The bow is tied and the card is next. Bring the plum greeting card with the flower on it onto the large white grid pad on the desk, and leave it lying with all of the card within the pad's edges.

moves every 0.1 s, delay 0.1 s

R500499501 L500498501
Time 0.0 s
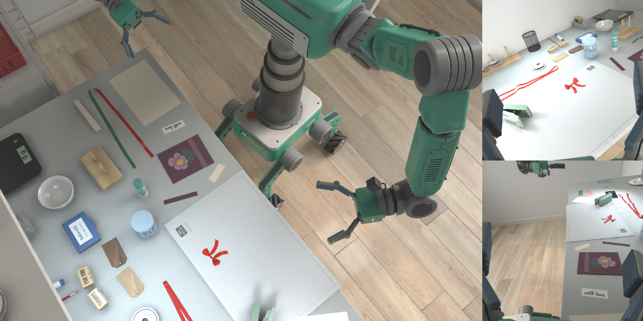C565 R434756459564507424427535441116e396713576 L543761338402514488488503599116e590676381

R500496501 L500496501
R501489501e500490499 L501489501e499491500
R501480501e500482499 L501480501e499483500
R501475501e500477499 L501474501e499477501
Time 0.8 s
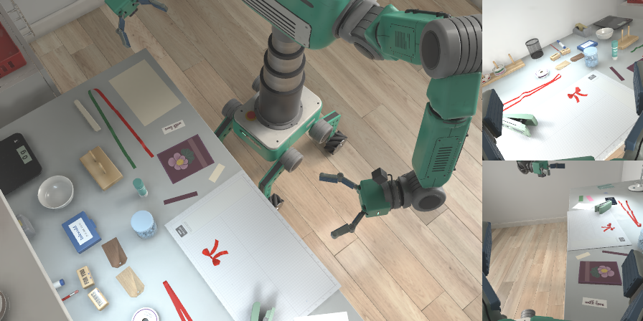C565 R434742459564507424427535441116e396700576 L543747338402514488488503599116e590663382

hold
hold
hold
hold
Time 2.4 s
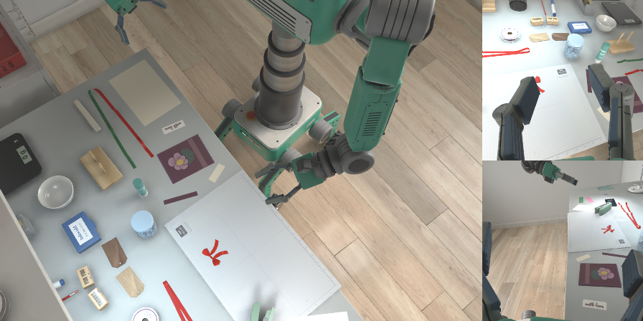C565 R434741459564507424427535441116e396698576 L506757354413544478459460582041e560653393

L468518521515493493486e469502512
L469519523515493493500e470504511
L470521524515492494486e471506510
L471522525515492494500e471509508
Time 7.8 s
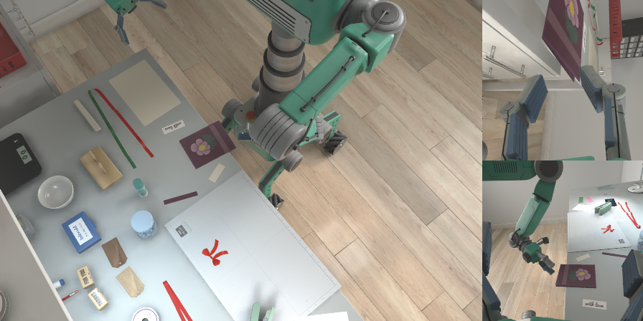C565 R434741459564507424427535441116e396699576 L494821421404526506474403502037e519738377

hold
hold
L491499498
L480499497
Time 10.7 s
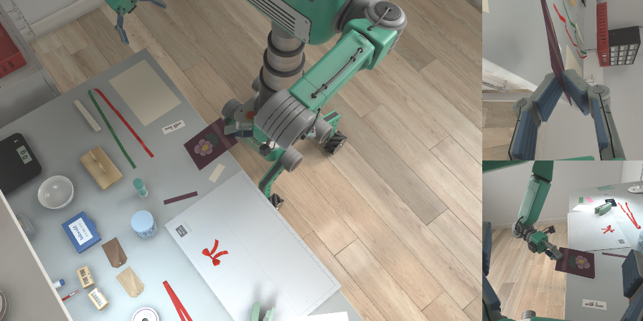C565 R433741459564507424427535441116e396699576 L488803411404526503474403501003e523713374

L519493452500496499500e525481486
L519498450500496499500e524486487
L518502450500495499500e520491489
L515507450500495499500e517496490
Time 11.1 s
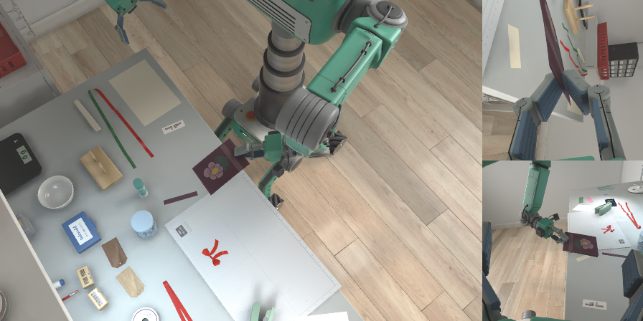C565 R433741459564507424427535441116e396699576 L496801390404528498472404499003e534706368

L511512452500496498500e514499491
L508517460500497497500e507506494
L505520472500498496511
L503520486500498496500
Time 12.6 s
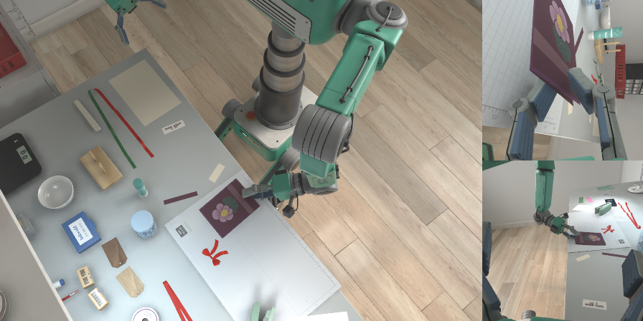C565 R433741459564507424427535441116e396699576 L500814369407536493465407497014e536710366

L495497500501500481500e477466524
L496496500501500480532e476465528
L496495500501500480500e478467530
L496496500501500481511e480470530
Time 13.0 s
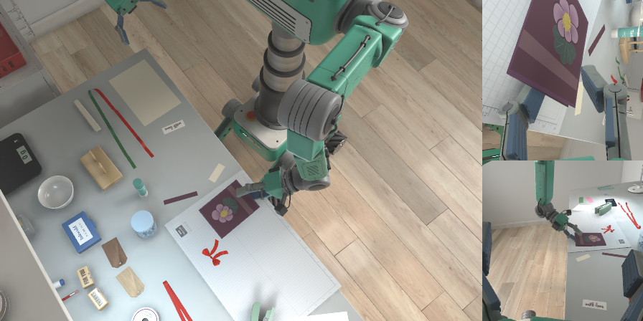C565 R433741459564507424427535441116e396699576 L498813369420560494440420496046e527695377

L496497500501500481500e482475530
L498498500502500482500e485479526
L507498501501500488500
L518498501500500496505
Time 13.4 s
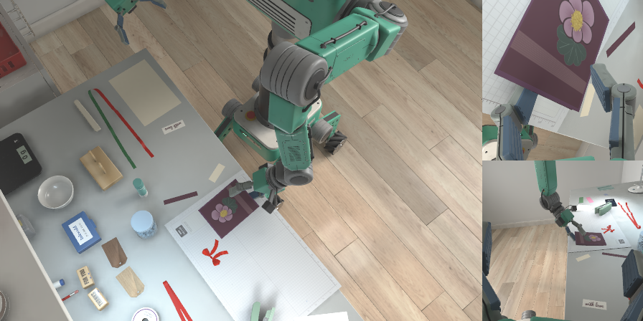C565 R433741459564507424427535441116e396699576 L496813369439579495421439494057e521686387

L525493501
L526485501500500500514
L521473502500500500500
L515465502500500500508e517468511
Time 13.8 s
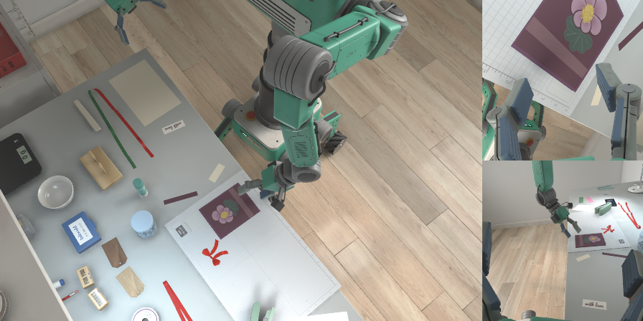C565 R434741459564507424427535441116e396699576 L507806369440580495420440494076e527680386

L511468501e515471512
L508477501e511481509
L504488500
hold
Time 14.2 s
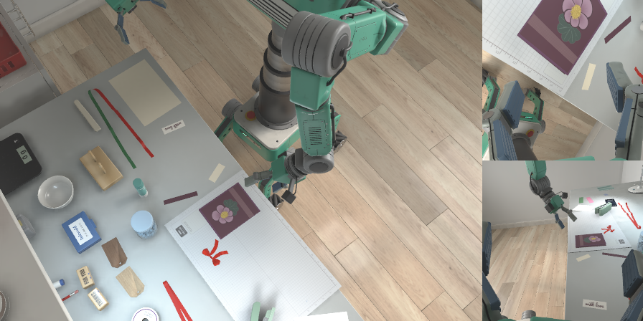C565 R433741459564507424427535441116e396699576 L510796370440580495420440494082e532671390

hold
hold
hold
hold
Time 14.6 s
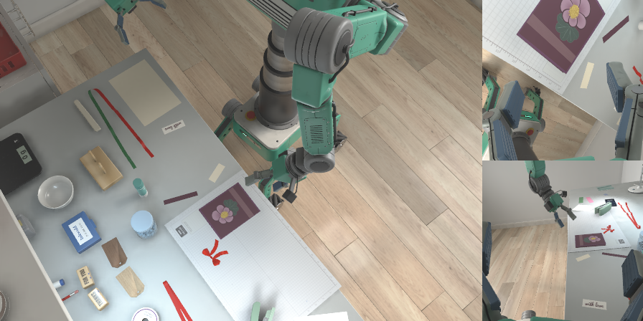C565 R433741459564507424427535441116e396699576 L510797370440580495420440494082e532671390

hold
hold
hold
hold
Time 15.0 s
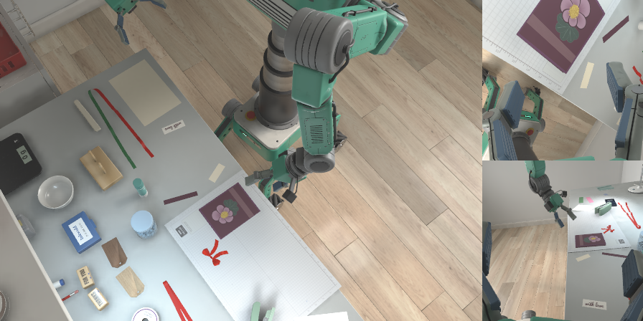C565 R433741459564507424427535441116e396699576 L510797370440580495420440494082e532671390

done
